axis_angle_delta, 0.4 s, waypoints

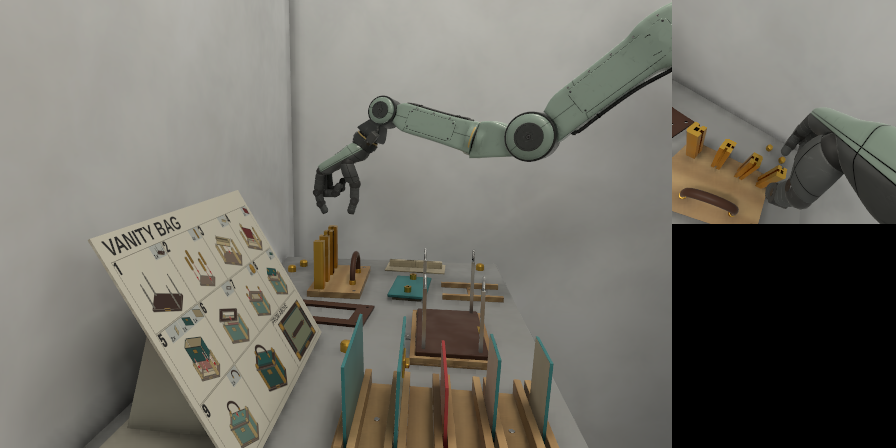R 793 259 178, -1 0 -100, 87 50 -1, 33, tips 20 17 149, 20 87 150, 8 53 90, -13 48 80. Base. Camera -140 1135 373, 72 -67 -18, -68 -73 -1

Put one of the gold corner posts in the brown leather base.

position: 3.1 -1.3 -2.0; rotation: 0.06 -0.04 1.00 6.1; gripper: 2.0; thumb: 0.0 0.6 0.0; index: 0.0 -0.2 0.0; middle: 0.0 0.0 -0.1; ring: 0.0 0.0 0.0
base: 0.0 0.0 -0.1
